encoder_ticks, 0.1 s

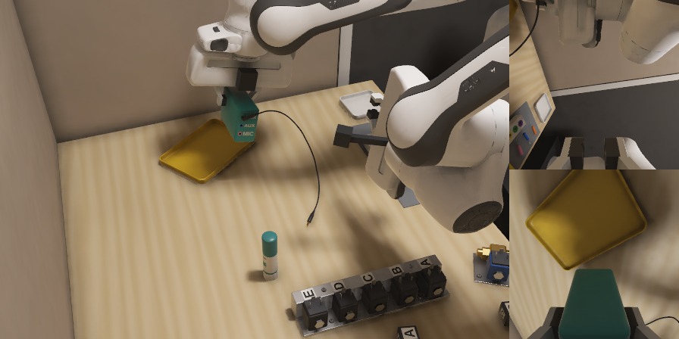R joints -102 -58 103 113 75 59 50, 682 -227 145, 22 9 -97, -96 -14 -23, 40. L joints -10 9 41 142 126 65 102, 466 -33 226, 20 -98 -1, -15 -5 99, 16. Camera 755 784 818, -8 -76 -64, -99 13 -4
887,1386,3217,3330,2906,2720,2616,40,1931,2149,2520,3666,3483,2785,3204,16

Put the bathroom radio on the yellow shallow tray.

832,1356,3232,3268,2872,2767,2728,0,1931,2150,2520,3665,3482,2786,3204,16
